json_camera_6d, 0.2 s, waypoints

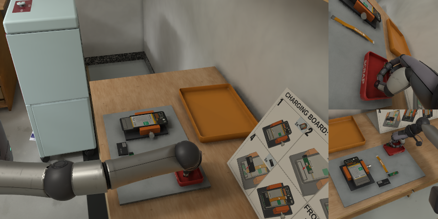R 73 186 1001, 1 77 64, 31 -61 73, 0, tips 16 30 91, 16 45 92, 6 38 52, -8 36 47. Base. Camera 1574, 1 -81 -58
{"arm": {"position": [0.073, 0.186, 1.001], "rotation": [-0.952, -0.188, 0.244, 0.307, -0.608, 0.732], "gripper": 0.000, "thumb": [0.016, 0.030, 0.091], "index": [0.016, 0.045, 0.092], "middle": [0.006, 0.038, 0.052], "ring": [-0.008, 0.036, 0.047]}, "base": [0.000, 0.000, 0.000]}

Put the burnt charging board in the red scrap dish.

{"arm": {"position": [0.063, 0.188, 0.999], "rotation": [-0.952, -0.187, 0.244, 0.307, -0.607, 0.733], "gripper": 0.000, "thumb": [0.017, 0.044, 0.082], "index": [0.018, 0.034, 0.084], "middle": [0.006, 0.038, 0.052], "ring": [-0.008, 0.035, 0.048]}, "base": [0.000, 0.000, 0.000]}
